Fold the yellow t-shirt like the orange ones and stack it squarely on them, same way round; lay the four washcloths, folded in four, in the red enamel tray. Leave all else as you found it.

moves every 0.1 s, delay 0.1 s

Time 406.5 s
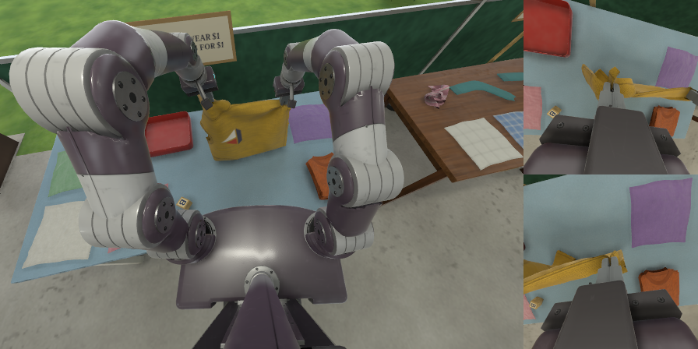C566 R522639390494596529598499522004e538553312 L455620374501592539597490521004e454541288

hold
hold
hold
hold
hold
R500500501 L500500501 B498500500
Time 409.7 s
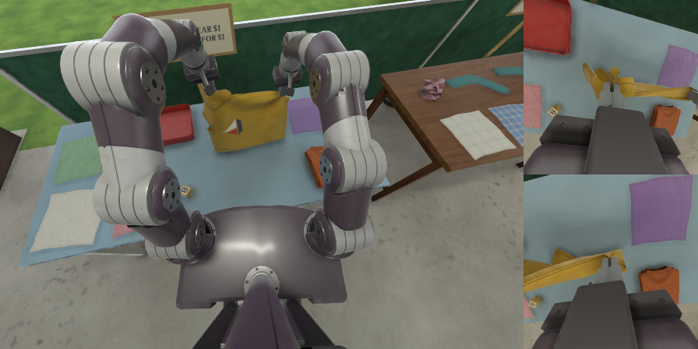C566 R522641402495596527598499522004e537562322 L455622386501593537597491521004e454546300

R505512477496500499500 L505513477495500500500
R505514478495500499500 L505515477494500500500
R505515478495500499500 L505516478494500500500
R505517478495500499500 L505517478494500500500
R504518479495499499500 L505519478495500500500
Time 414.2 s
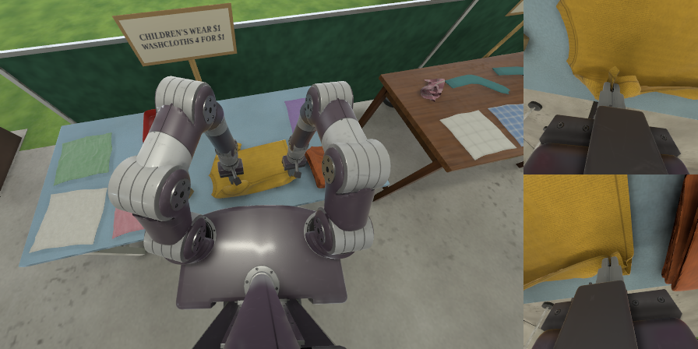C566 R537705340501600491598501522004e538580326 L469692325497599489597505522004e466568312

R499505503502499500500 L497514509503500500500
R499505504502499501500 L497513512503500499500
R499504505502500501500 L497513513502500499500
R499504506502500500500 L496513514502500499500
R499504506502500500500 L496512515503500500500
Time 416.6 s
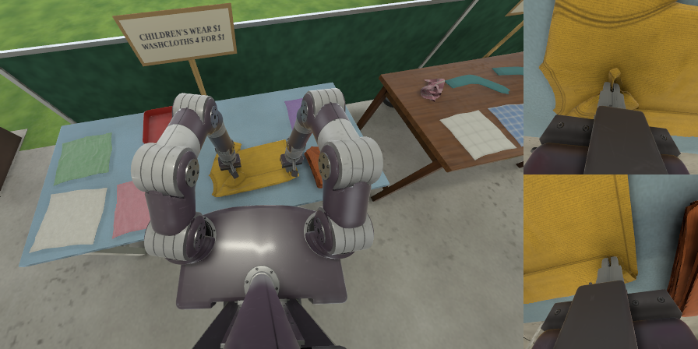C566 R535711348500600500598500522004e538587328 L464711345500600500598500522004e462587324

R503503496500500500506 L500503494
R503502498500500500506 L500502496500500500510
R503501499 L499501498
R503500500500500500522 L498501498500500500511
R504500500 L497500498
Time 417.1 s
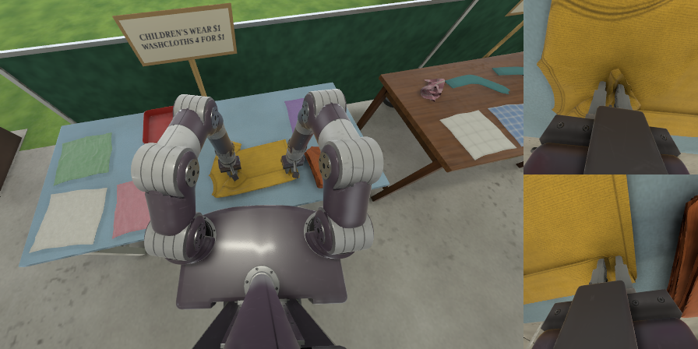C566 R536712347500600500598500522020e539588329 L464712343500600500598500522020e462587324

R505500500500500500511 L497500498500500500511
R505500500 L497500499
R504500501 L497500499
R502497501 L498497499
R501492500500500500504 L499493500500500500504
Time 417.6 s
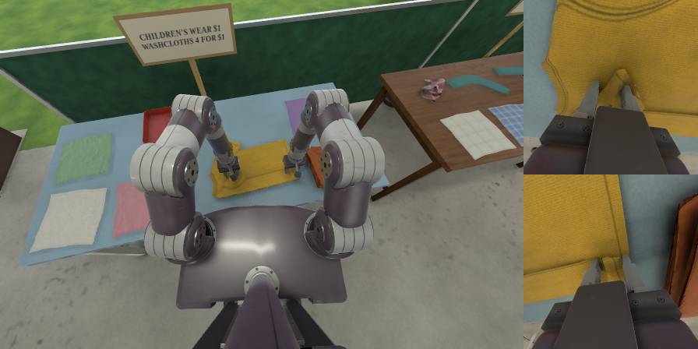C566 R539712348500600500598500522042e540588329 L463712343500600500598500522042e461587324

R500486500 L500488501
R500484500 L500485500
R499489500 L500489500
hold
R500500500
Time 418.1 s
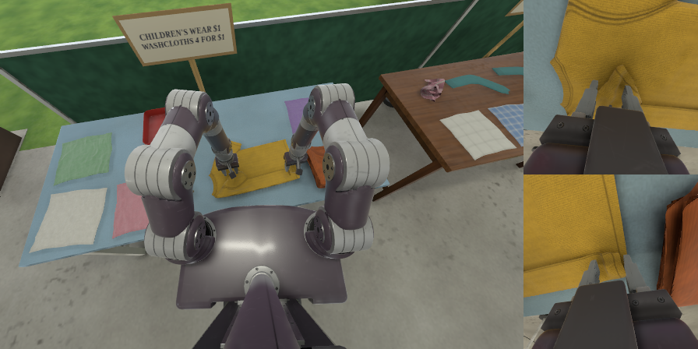C566 R539706348500600500598500522046e541582327 L462706343500600500598500522046e460582323

hold
R500499500500499500500 L500499500500501500500
R499496505500493500500 L499495504500507500500
R497492510500486500497 L498491508500514500500
R497490513500483500500 L498490511500517500500
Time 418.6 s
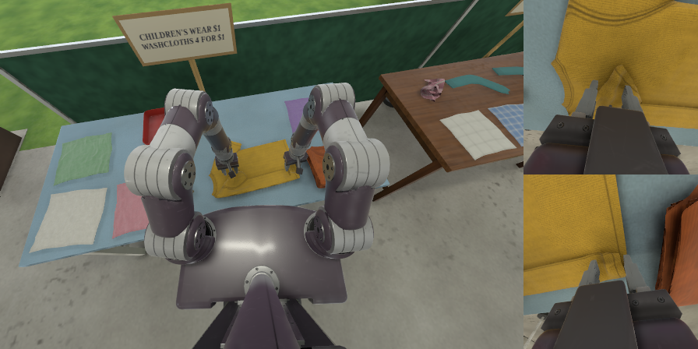C566 R538705349500600500597500526046e541582327 L462705344500600500598500518046e460582322

R497490513500483500500 L497490511500517500497
R497492513501483500500 L497491512500517500500
R497493513501482500500 L497492513500517500500
R497493514500482500500 L497493513500517500500
R497494514500483500497 L497494514501517500500
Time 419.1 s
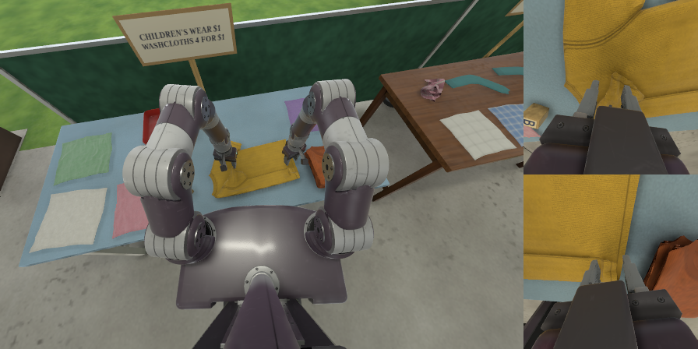C566 R537701357500600500583500555043e540580327 L461700350500600500599500486043e459579323

R497496514500483500500 L497495514500518500500
R497496514500483499500 L497496515500518500497
R497497514500483499500 L497497516500517500500
R496498515501483500500 L496498515500517500500
R496500515500483500500 L496499516501517500500
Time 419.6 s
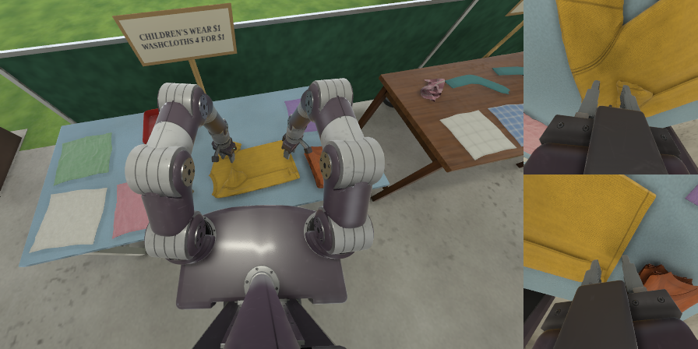C566 R535698365500600500561500579040e539581329 L459698359500600500589500455040e457580324

R497500516500483500500 L497500518501517500500
R497501517501483500500 L497501520500517500500
R497501518501483500497 L496502522500517500497
R496502518500482500500 L495503523501517500497
R496503518500482500500 L495503524501517500500
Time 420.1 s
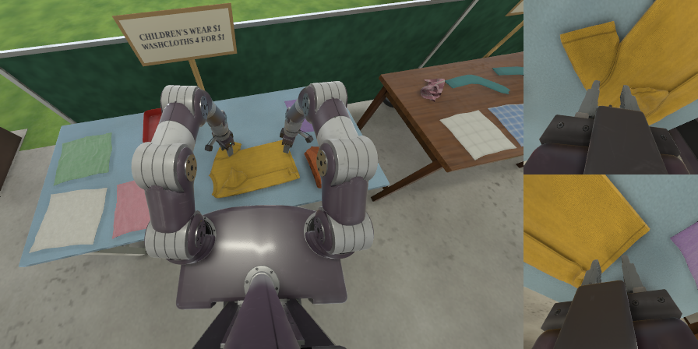C566 R533699374500600500533500594037e539585332 L457698369500600499571499429037e456585328

R497504517501483500500 L496504523501517500500
R498504517501483500500 L496505522500517500500
R497505516500483500500 L496505521500517500500
R497506515500483500500 L497505519501517500500
R497506513501484500500 L497506516501517500500
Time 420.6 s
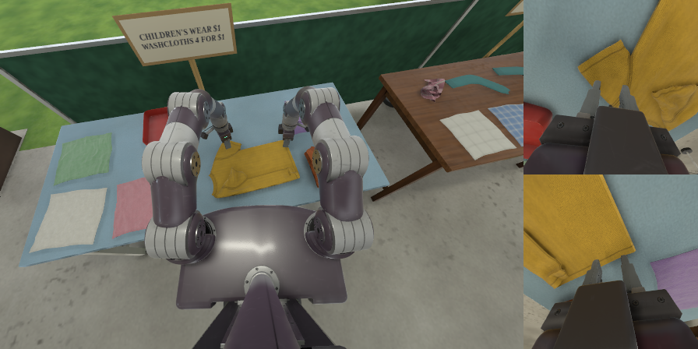C566 R532701383500600500501500600037e538593336 L455700382500600499545499411037e454594333

R498506511501485500500 L497508513501515500500
R498510508501489500500 L498511509501510500500
R499513507501494500500 L499513507501506500500
R499510503 L499509503
R500504500500499500500
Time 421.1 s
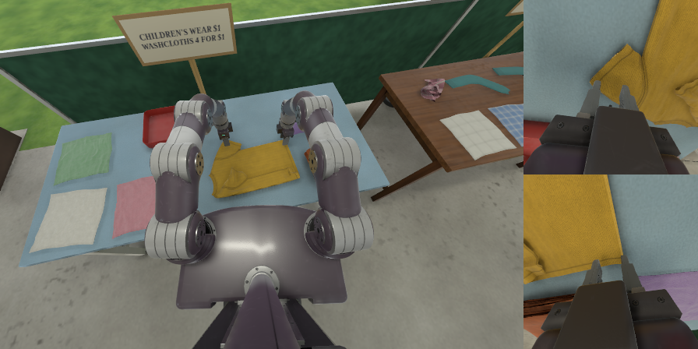C566 R531706389500600500478500598037e537601338 L454705388500600500523500403037e454603336

L500500499
L500500499500500500500
hold
hold
hold
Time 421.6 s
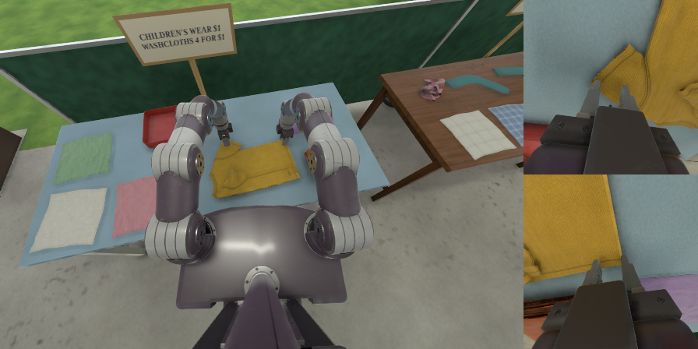C566 R530707389500600500477500597037e537603338 L453706389500600500522500402037e453604336

hold
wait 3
R501505498500500500497 L501506498
R501511497500500500495 L501512497
R501513497 L500513497
R501510497 L500511498
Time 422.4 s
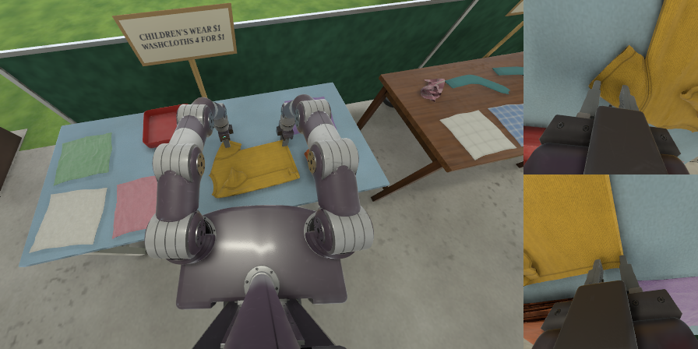C566 R531710389500600500478500597032e537604338 L453709388500600500522500403037e454606336

R501508498 L500509499
R500506499 L500506500
R500504500 L500505499
R500503499 L500503499
R500502499 L500502499500500500497
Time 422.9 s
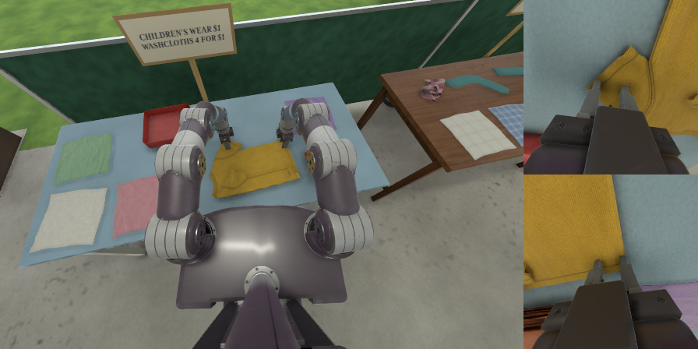C566 R531713388500600500478500597032e537608339 L453713388500600500522500403037e454610336

R500501499
hold
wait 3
R500500498500500500493 L500501498500500500495
R500501497500500500490 L501502496500500500490
R501501497 L501502495
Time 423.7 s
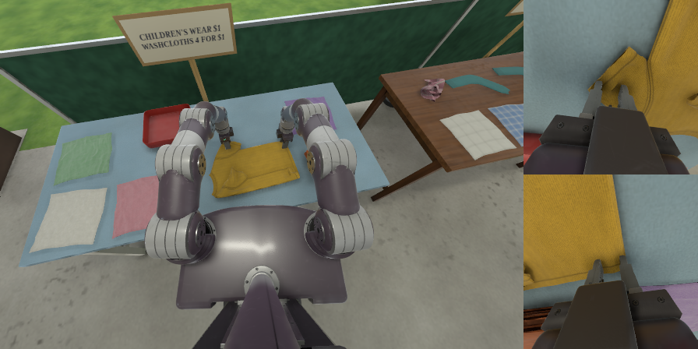C566 R531714388500600500478500597030e537608339 L453713388500600500522500403029e454610336

R501500497500500500494 L501502495500500500493
R501500497 L501502495
R500501497500500500497 L501502495499500500495
R500501497 L501502495
R501500497500500500493 L501502495500500500494
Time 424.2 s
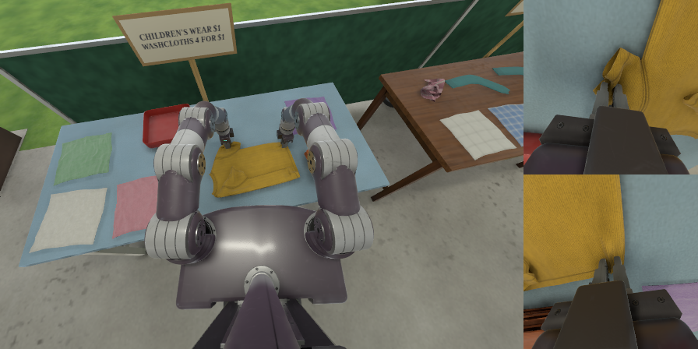C566 R531714387500600500478500597014e538607339 L454713387500600500522500403013e454608336

R501500496500500500493 L501502494500500500494
R501501495 L501502494499500500495
R500501497500500500495 L501502495
R500500498
hold
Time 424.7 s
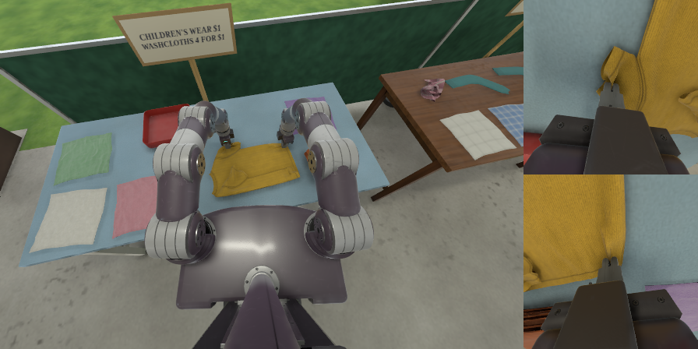C566 R532714386500600500478500597003e538606338 L454713385500600500523500403002e454607336

hold
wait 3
R500495498502500500500 L501491494502500500500
R501490497503500500500 L502481490503500500500
R501487496504500500500 L502476489504500500500
R501488495504500501500 L502478488503500500500
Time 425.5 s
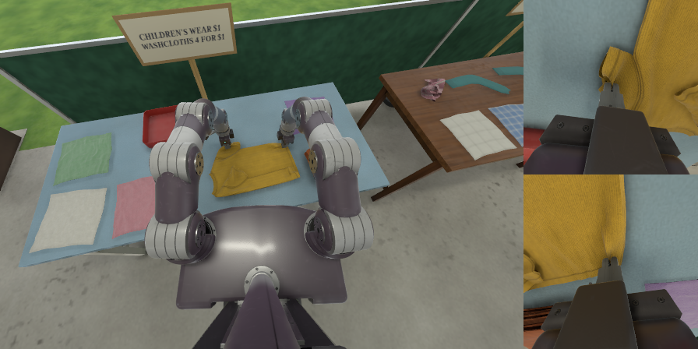C566 R532712385500600502478498597003e538602337 L455709383500600503522503403002e454601334

R501490495505500501500 L503479487504500500500
R501491495505500501500 L504480485505500500500
R501491494506500500500 L504481482505500499500
R502492493506500500500 L504482481505500499500
R501494493506500501500 L504486480505500500500
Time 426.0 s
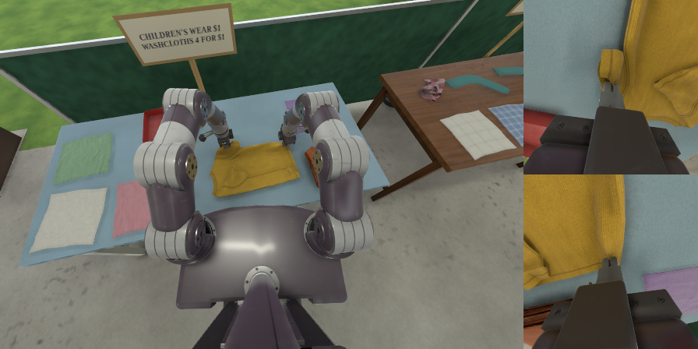C566 R532706383499599511478489597003e538593334 L456698376501599511522511403002e455585328

R502495493506500501500 L504490479506500500500
R502495493506500501500 L505493478506500499500
R502495492506500501500 L505495477506500499500
R502496491506500500500 L505496476506501499500
R502497490507500500500 L506497476506501499500
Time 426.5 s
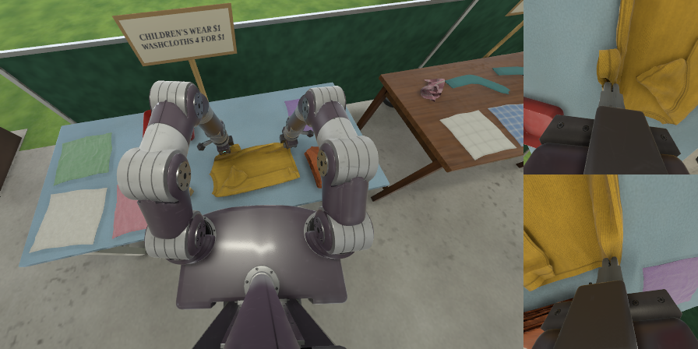C566 R533703379497598522478478595003e539587331 L459693365501598522523521405002e456575320

R501499489506500501500 L505498476506500499500
R502500490506500501500 L505500476506500499500
R502501491505500501500 L506503476505500498500
R502501492504500500500 L506506476504500498500
R502502491504500500500 L505509477504500498500
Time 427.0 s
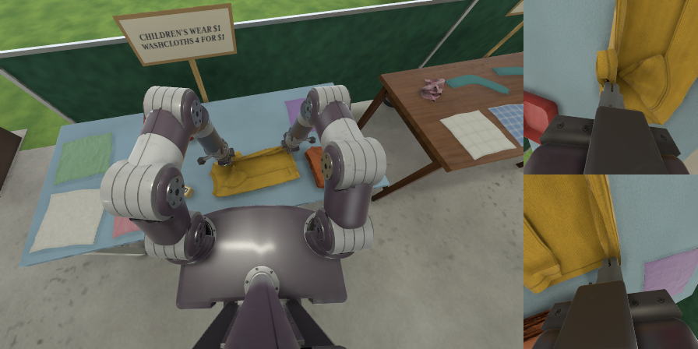C566 R534703374496595532479468592003e540584328 L461693353503595532523531408002e458572312

R502503491504500500500 L505511478505500499500
R502504491504500500500 L505512478505500499500
R502505491504500500500 L505513478504501499500
R502506490 L504514479502501498500
R502507489502500500500 L504515479502500498500
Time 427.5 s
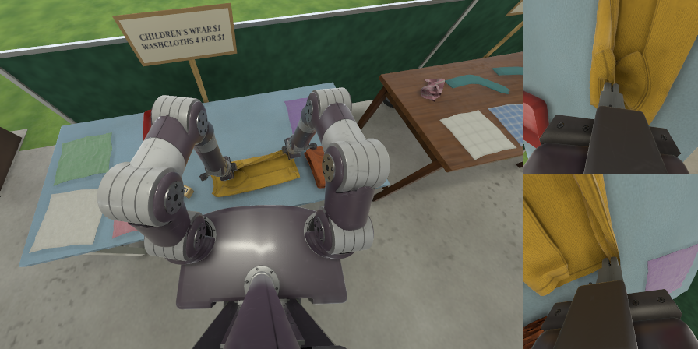C566 R535704370496592539478461590003e540585326 L464698341505592540523538410002e460577310

R503507490 L504515480
R503508490501500500500 L504515481501500499500
R502506493 L503510488
R500502497
hold
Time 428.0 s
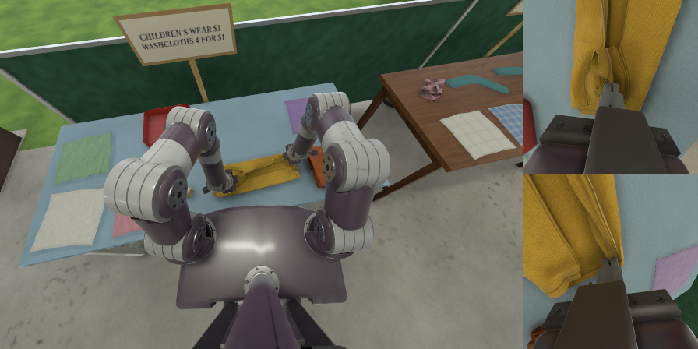C566 R536708365496591541478460589003e540588326 L466705332508591542524539411002e463584311

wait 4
L500501500
hold
hold
hold
R500499500499500500510 L499499501499500500510
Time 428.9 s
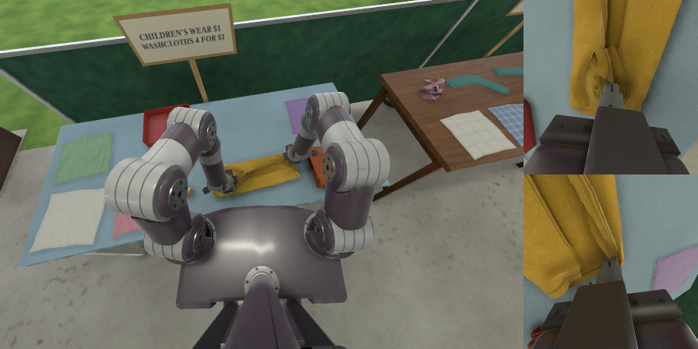C566 R536708365496591540478460589003e540587326 L466706332508591541524539411002e463584311

R500499501497500500517 L499499502497500501518
R500499502497500500500 L499499502496500501500
R500499501496500500512 L500498502496500501512
R500499500494500499500 L500498502495500501500
R500499499492500499512 L500499500492500501512
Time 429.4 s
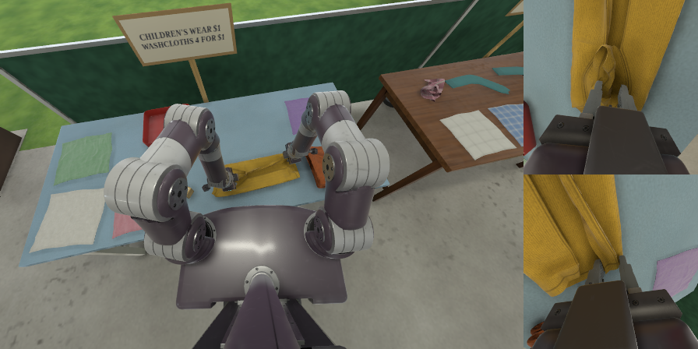C566 R536707366496593536478464591032e540587327 L466705333507593537524534409032e462582311

R500499499491500499500 L499499500491500502500
R500500498491500499500e499496509 L500498500491500502500e498495491
R501499495493500499500 L501497497493500501500
R502499491494500500500 L501497492494500501500
R503499487495500500500 L502498488495500501500
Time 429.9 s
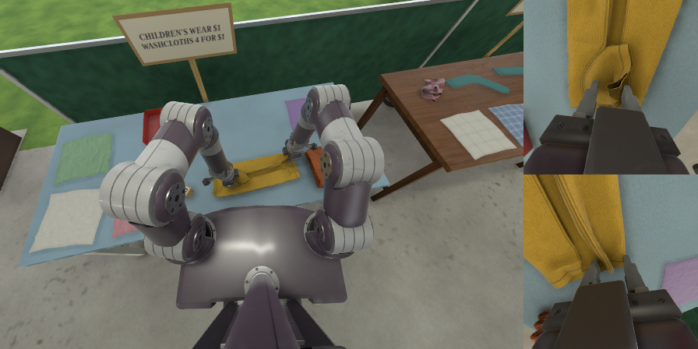C566 R536707365498598522478478595044e540585329 L466704333504597523523522405044e462579309

R504499483495500499500 L503498487496500501500
R504498482496500499500 L503497487496500500500
R503497484496500499500 L503495488495501500500
R501490486495500499500 L501490491494501501500
R499480488494500499500e499492495 L499484493493500502500e500483500
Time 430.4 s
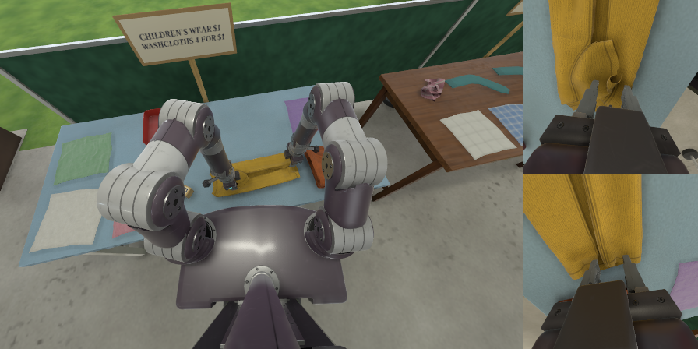C566 R538706357499599513478487597044e541582328 L467702327503599515522514403044e464576308

R497468489494500500500 L497476495493500502500
R495462490494500500500 L496473496494500501500
R496474493 L497482498496500501500
hold
R500499500 L500500500
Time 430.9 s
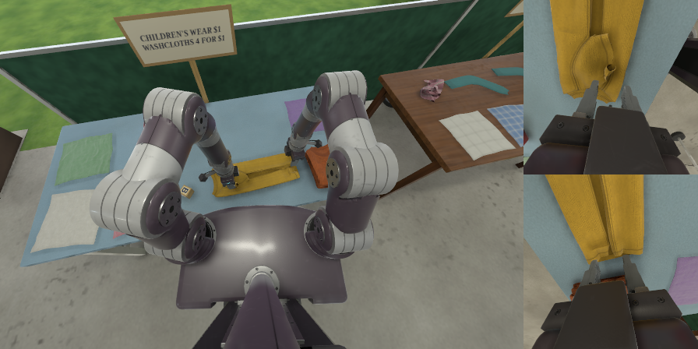C565 R537692352500600504478496597044e540571323 L466692325501600504522504403044e463568306

hold
L500500499 B500501499
B498506492
B494516479
B491527464
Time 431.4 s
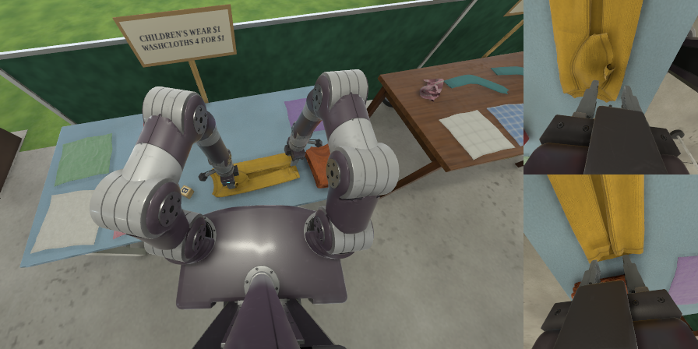C566 R536692352499600504478496597044e540571322 L466692324501600503522503402044e462567305

B488538450
B486546440
B484552432
B484555427
B484555427
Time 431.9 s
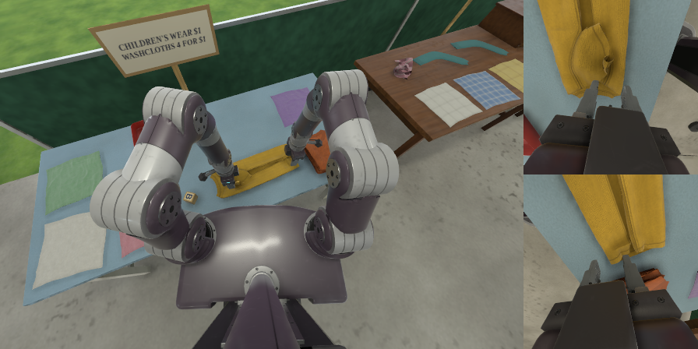C566 R537692352499600504478496597044e540571322 L466692324501600503522503402044e462567305

B485552431
B486547437
B488540446
B490531459
B493520474
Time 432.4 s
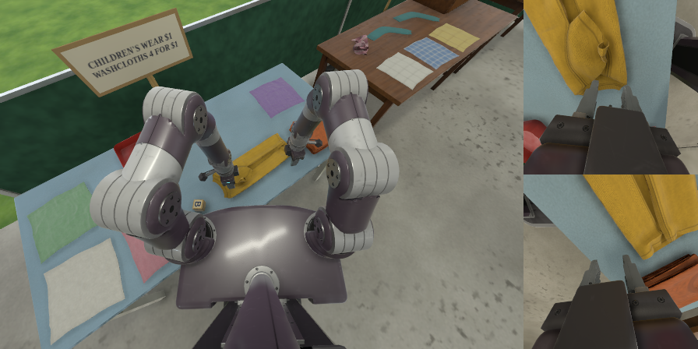C565 R537692352500600504478496597044e541571322 L466692325501600504522503402044e463567306

hold
hold
hold
hold
hold
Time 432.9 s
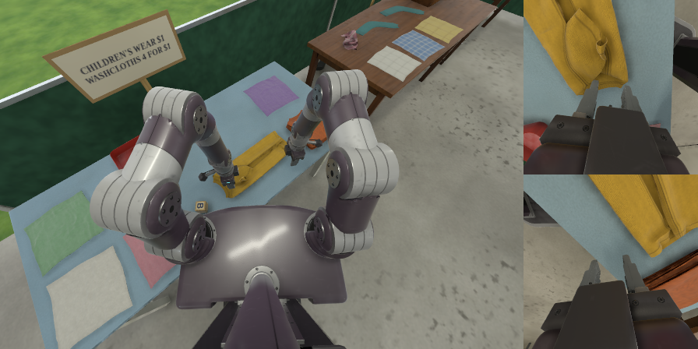C566 R537692352499600504478496597044e540571322 L466692324501600503522503402044e462567305

hold
hold
hold
R479500487500506501500 L494500505500506499500
R459500475500513501497 L488501510499512499497
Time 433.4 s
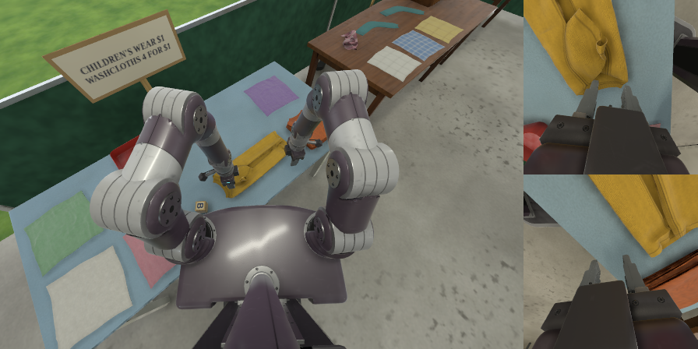C566 R537692352499600504478496597044e540571322 L466692324501600503522503402044e462567305

R451501471500516501500 L484502511498514499500
R452501472499516502500 L485502510499514499500
R455502474499516502500 L487503510499514499500
R457502475499516502500 L488503510499514499497
R458502476499515503500 L488504510499514499500
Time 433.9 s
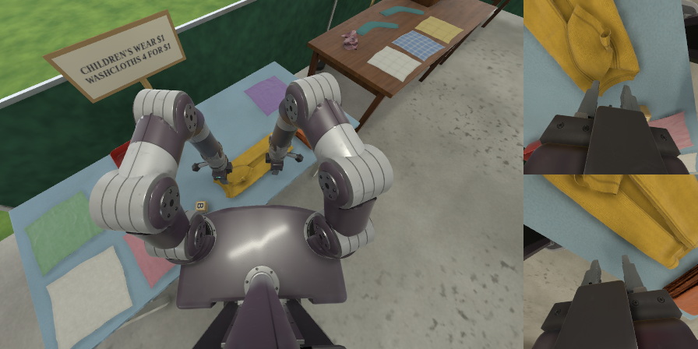C566 R514692339500600504505496600041e524569315 L459693330504600500498500400041e456570308

R459503478499515503496 L488505509499514499500
R461503479499516502500 L489505509499514499500
R463503481500516502500 L490505508499513500497
R466504482500516502500 L491506508499513500500
R468505484499516502500 L492506507499514499500
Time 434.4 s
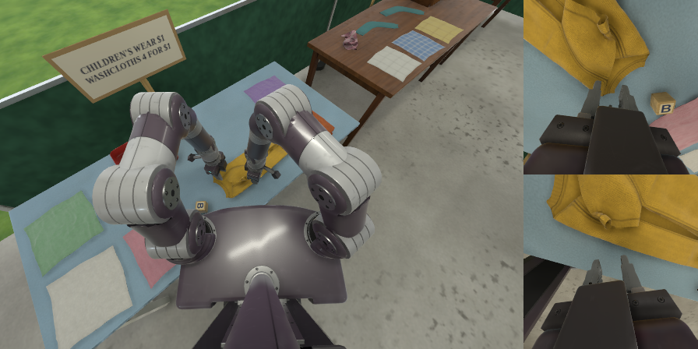C566 R494694328498600504533497594037e510571308 L453695335505600497472498404035e452574311

R470504486499516502500 L493506507499514499500
R471505487499515502497 L493507506499514499500
R473507489500514503500 L493508505500514499500
R475510491500513502500 L494509505500515499497
R478514492500512502500 L495511505501516498500
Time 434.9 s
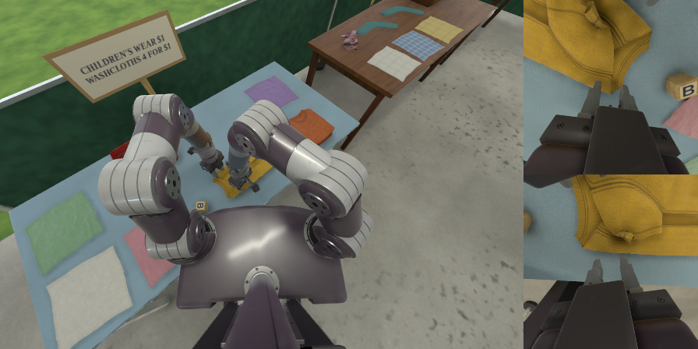C566 R478696321497600504558498581034e500575302 L449699339506600493448497414035e449579315

R479517493500511502500 L495513504501516498500
R481519494500511502500 L496514503501515499500
R483519495500511502500 L497514503501514499500
R491513497500507501500 L498509502500509499500
R497504499
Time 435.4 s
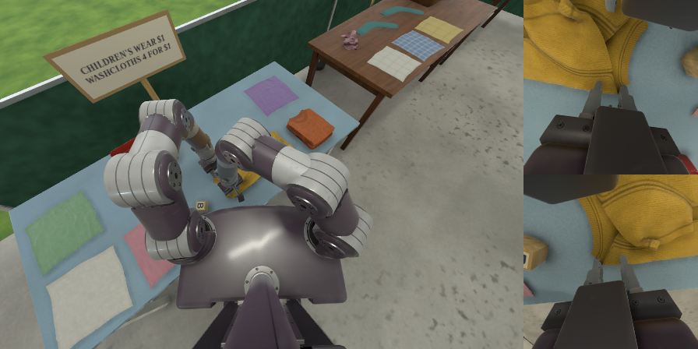C566 R467705318496600505574500567034e492584300 L447706341507599492426500433032e446585318

hold
hold
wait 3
R501500500
hold
hold
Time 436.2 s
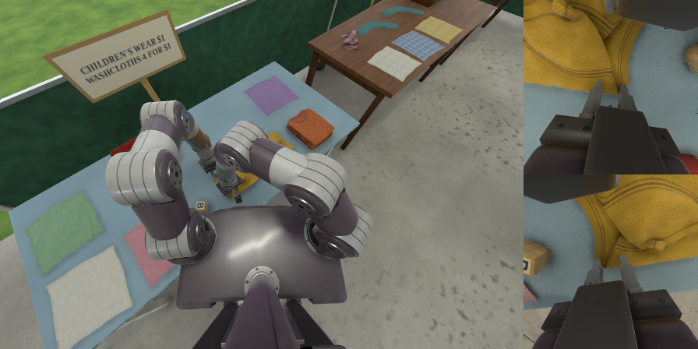C566 R467706318496600505575500566034e492585300 L446707342507599492424500434032e446586318

hold
R501507499 L501506499501500499500
R501513499501500499500 L501512499502500498500
R501514499502500498500 L501514498502500498500
R500511499503500498500 L501511499502500498500
R501509498 L501509499502500499500
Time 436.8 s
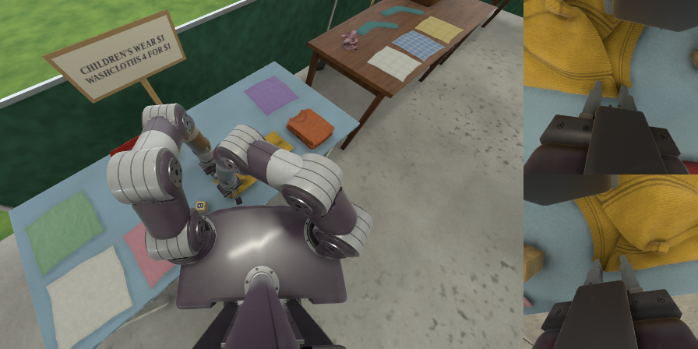C566 R467710318497600507575498566034e491589300 L446711341509599493424503435032e445589319

R501507498 L501507499
R501505499500500500497 L501505499
R501504499 L501504499
R501503499 L501503499
hold
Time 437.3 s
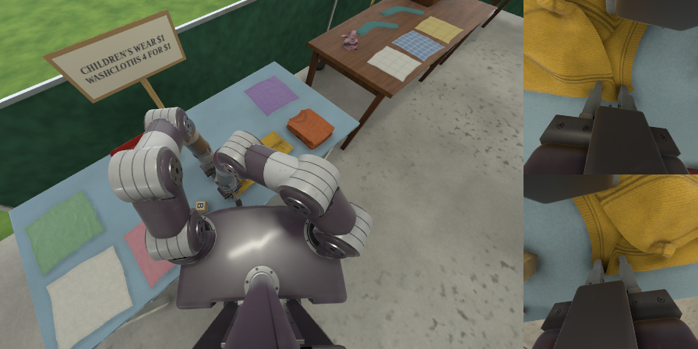C566 R467714318498600508575496566031e490592299 L447714341510599495425504435032e445592319

hold
hold
hold
R501501500500500500495 L502503499499500500493
R502501501500500500490 L503503500499500500490
R502501501 L503503501
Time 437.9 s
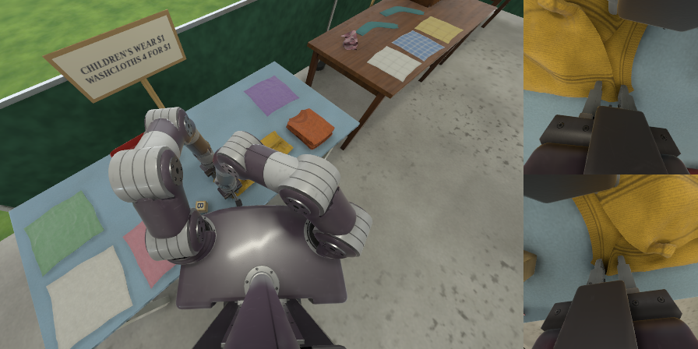C566 R467714318499600509575495566021e490592299 L447714342510599495425504434023e445592319

R502502501499500500497 L502503500500500500495
R503502502 L503503500
R503501502500500500494 L502503500499500499495
R503501502 L502503500
R502502501500501500494 L502503500500500500493
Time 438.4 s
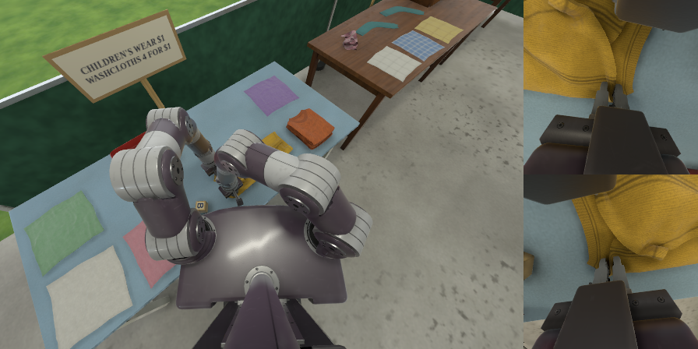C566 R468714319499600508575496566012e490592300 L448714342510599495425505435014e445592319

R503502502500500500494 L504503501500500500493
R504502503 L504503502
hold
hold
hold
